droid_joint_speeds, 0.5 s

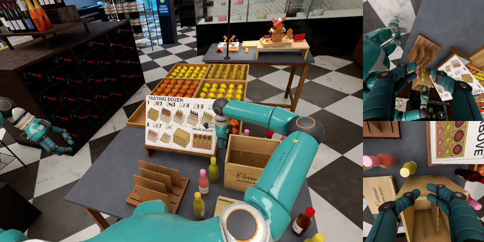R joints 96 76 -86 98 99 -81 67, 482 -320 240, 5 -5 -100, 90 -43 6, 12, tips 0 -15 145, 12 14 146, -12 14 146. L joints 114 91 -90 87 -42 89 23, 435 316 427, 1 -49 -87, 100 1 1, 26, tips 0 22 146, 12 -21 147, -12 -21 147. Torso joints 485. Base. Camera -132 -125 902, 79 -2 -61, -11 -99 -11

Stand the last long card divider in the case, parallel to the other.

[0.15, -0.58, 0.02, -0.09, 0.04, -0.04, 0.55, 0.90, 0.000, 0.000, 0.000, 0.000, 0.000, 0.000, 0.000, 0.000, 0.000, 0.00, 0.00, 0.00, 0.00, 0.00, 0.00, 0.00, 0.79, 0.000, 0.000, 0.000, 0.000, 0.000, 0.000, 0.000, 0.000, 0.000, 0.000, 0.000, 0.000, 0.000]
